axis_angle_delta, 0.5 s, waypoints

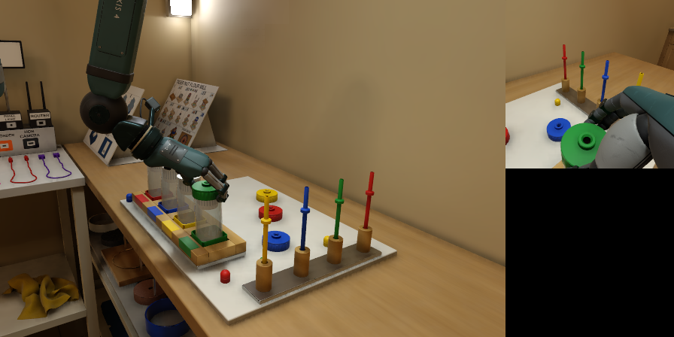R 462 -152 152, 54 26 -80, 44 -90 0, 51, tips 15 13 124, 21 79 125, 3 80 124. Base. Camera 137 -797 418, 53 80 -30, 84 -55 2

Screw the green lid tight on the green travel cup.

position: 0.1 0.1 0.0; rotation: 0.28 -0.81 -0.51 3.1; gripper: 5.0; thumb: 0.0 -0.1 0.0; index: 0.0 0.1 0.0; middle: 0.0 0.1 0.0
base: 0.0 0.0 0.0
